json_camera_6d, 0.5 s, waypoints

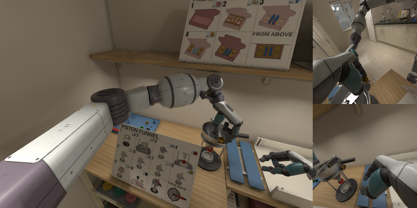R 492 271 553, -68 37 63, 46 -46 76, 10, tips 21 37 153, 23 80 154, 8 54 93. L 303 157 564, -13 94 32, -80 -29 52, 10, tips 23 -36 153, 24 -76 155, 9 -56 79. Base. Camera 695, 0 -85 -52
{"right": {"position": [0.492, 0.271, 0.553], "rotation": [-0.575, -0.805, -0.145, 0.456, -0.462, 0.761], "gripper": 0.010, "thumb": [0.021, 0.037, 0.153], "index": [0.023, 0.080, 0.154], "middle": [0.008, 0.054, 0.093]}, "left": {"position": [0.303, 0.157, 0.564], "rotation": [-0.580, 0.189, -0.792, -0.804, -0.288, 0.520], "gripper": 0.010, "thumb": [0.023, -0.036, 0.153], "index": [0.024, -0.076, 0.155], "middle": [0.009, -0.056, 0.079]}, "base": [0.000, 0.000, 0.000]}

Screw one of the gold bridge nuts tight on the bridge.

{"right": {"position": [0.492, 0.272, 0.553], "rotation": [-0.574, -0.806, -0.145, 0.455, -0.462, 0.761], "gripper": 0.010, "thumb": [0.021, 0.036, 0.153], "index": [0.023, 0.080, 0.154], "middle": [0.008, 0.054, 0.093]}, "left": {"position": [0.304, 0.156, 0.564], "rotation": [-0.580, 0.187, -0.793, -0.804, -0.289, 0.520], "gripper": 0.017, "thumb": [0.022, -0.031, 0.153], "index": [0.023, -0.081, 0.155], "middle": [0.009, -0.056, 0.079]}, "base": [0.000, 0.000, 0.000]}
